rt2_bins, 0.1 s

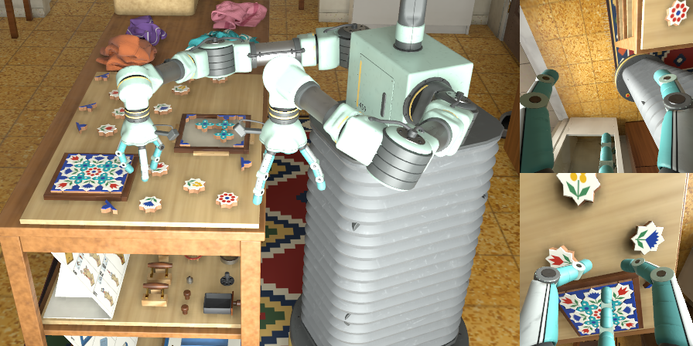R 646 -190 73, 0 0 -100, 91 41 0, 50, tips 0 -33 146, 28 16 146, -29 17 147. L 429 191 222, 0 0 -100, 0 -100 0, 142, tips 0 82 147, 71 -41 147, -71 -41 147. Base. Camera 925 1295 1018, -31 -78 -54, -93 37 1

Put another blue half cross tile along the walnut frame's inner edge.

0 127 128 129 128 127 128 166 128 128 128 128 128 128 128 128 128 127 128 128 128 128 128 0 128 128 128 128 128 128 128 128 128 142 133 130
